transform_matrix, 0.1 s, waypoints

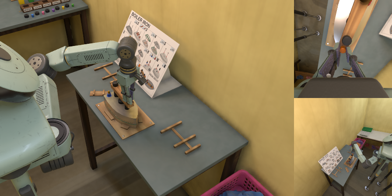R 601 122 156, 1 1 -100, 95 32 1, 16. Base. Camera 122 -726 1023, 41 62 -67, 83 -55 0
matrix: -0.317 0.948 0.007 0.601 0.948 0.317 0.008 0.122 0.005 0.009 -1.000 0.156; gripper: 0.016
base: 0.000 0.000 0.000

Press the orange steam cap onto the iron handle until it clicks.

matrix: -0.317 0.949 -0.003 0.600 0.948 0.317 0.021 0.122 0.021 0.004 -1.000 0.138; gripper: 0.006
base: 0.000 -0.001 0.000
